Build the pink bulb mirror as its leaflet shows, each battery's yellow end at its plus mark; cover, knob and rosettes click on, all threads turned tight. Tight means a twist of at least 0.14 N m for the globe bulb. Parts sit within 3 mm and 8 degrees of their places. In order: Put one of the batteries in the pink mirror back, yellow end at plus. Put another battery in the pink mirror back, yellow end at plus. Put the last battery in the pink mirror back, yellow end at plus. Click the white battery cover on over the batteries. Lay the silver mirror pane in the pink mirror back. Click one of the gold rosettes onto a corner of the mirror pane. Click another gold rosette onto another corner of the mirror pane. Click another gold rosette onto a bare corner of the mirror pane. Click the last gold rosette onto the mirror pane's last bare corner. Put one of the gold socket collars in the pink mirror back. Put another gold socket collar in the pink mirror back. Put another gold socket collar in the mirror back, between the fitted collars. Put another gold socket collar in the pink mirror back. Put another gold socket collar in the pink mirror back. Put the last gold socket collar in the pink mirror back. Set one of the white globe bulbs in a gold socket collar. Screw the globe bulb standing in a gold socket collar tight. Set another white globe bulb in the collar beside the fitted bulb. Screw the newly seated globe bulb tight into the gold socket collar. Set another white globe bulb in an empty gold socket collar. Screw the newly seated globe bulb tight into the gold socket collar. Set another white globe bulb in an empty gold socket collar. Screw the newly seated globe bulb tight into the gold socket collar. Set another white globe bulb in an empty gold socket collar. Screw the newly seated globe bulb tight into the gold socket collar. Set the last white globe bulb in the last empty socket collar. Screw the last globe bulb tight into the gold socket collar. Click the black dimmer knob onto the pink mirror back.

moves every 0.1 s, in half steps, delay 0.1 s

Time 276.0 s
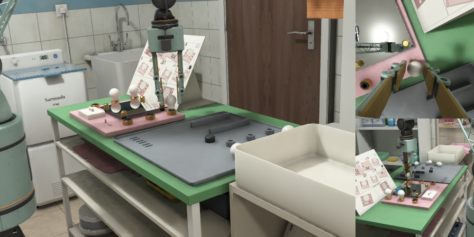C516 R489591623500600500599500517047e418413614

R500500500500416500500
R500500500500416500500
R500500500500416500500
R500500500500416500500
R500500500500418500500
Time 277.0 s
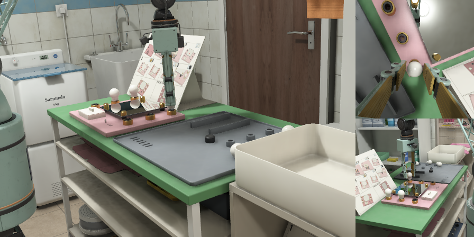C516 R489591623500600501492499600047e417412614

R500500500500416500500
R500500500500418500500
R500500500500418500500
R500500502500416500500
R500500500500416500500
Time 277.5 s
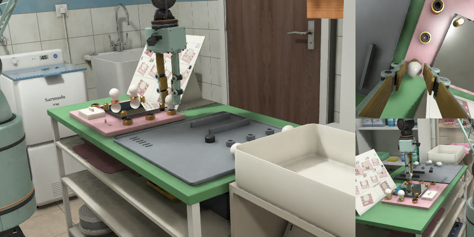C516 R489591623500600500424500565047e417413614

R500500500500416500500
R500500500500416500500
R500500500500416500500
R500500500500416498500
R500500500500418498500
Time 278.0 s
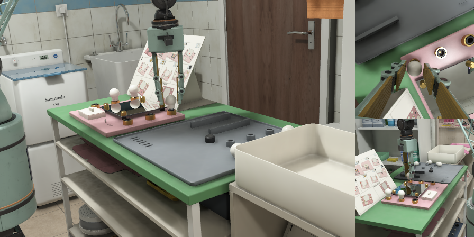C516 R489591623500600500400500493047e418413614

R500500500500416500500
R500500500500416500500
R500500500500416500500
R500500500500416500500
R500500500500416500500
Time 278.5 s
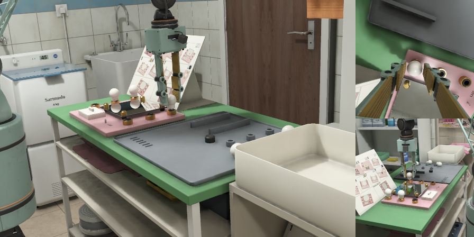C516 R489591623500600500440501420047e417413614

R500500498500418500500
R500500500500428500484
R500500500500458500500
hold
hold
